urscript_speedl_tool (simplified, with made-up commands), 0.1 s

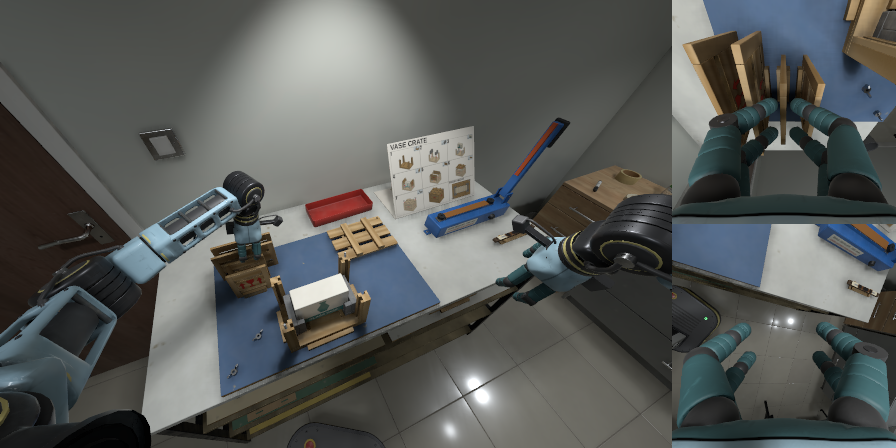R 363 401 249, 13 93 35, 76 -32 57, 67, tips 18 -42 131, 19 41 131, -19 42 131, -19 -41 131. L -249 554 413, -19 98 -8, 37 0 -93, 12, tips 19 14 131, 19 -14 131, -19 -14 131, -19 14 131. Base. Camera 712, 0 72 69, 100 0 0

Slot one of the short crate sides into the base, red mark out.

right: speedl(in_tool([0.000, 0.000, 0.000, 0.00, 0.00, 0.00]), a=5)
right: rq_move(102)
right: set_thumb([0.000, 0.000, 0.000])
right: set_index([0.000, 0.000, 0.000])
right: set_middle([0.000, 0.000, 0.000])
right: set_ring([0.000, 0.000, 0.000])
left: speedl(in_tool([0.000, 0.000, 0.000, 0.00, 0.00, 0.00]), a=5)
left: rq_move(227)
left: set_thumb([0.000, 0.000, 0.000])
left: set_index([0.000, 0.000, 0.000])
left: set_middle([0.000, 0.000, 0.000])
left: set_ring([0.000, 0.000, 0.000])
set_base([0.000, 0.000, 0.00])
